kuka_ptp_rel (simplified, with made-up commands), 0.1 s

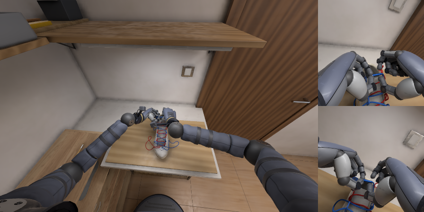R joints 53 25 -83 104 -6 -66 94, 574 18 1025, 40 27 -87, 91 0 42, 5, tips 18 32 107, 18 62 108, 7 43 74, -10 40 66, -22 39 59. L joints 24 27 -36 98 48 -41 54, 571 35 1016, 3 -81 -59, -100 -5 2, 0, tips 17 -37 106, 19 -52 108, 6 -44 67, -10 -41 59, -21 -41 53. Torso joints 845. Base. Camera 132 7 1560, 71 6 -70, 8 -100 0

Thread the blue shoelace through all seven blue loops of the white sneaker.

R: GRIP(5.3)
